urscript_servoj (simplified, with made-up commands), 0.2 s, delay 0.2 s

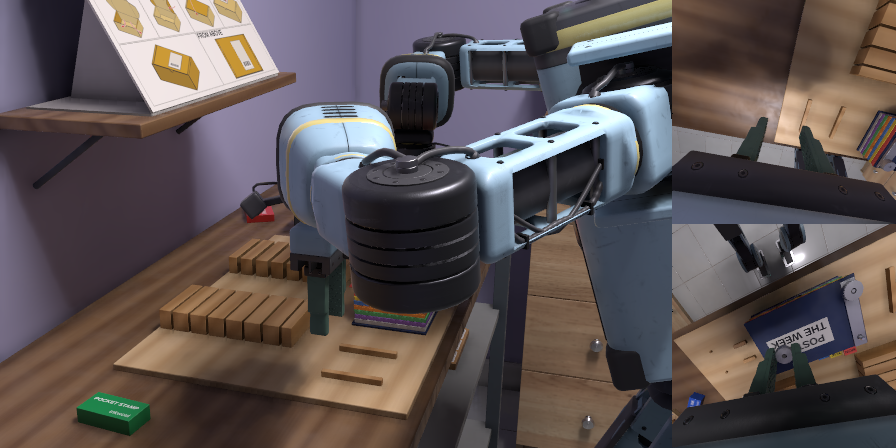R joints 106 23 -96 122 85 -86 -70, 336 -48 957, 0 -1 -100, 18 98 -1, 21. L joints 94 67 -80 132 84 -92 64, 355 282 971, 0 0 -100, -1 -100 0, 45. Torso joints 468. Base. Camera 73 1080 1357, 31 -90 -31, -95 -32 0
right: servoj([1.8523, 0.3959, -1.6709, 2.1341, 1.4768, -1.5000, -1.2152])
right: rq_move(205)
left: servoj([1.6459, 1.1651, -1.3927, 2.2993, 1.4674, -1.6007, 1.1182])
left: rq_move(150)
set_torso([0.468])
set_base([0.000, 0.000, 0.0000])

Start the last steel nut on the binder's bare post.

right: servoj([1.8345, 0.1318, -1.6469, 1.8644, 1.4856, -1.5058, -1.3797])
right: rq_move(226)
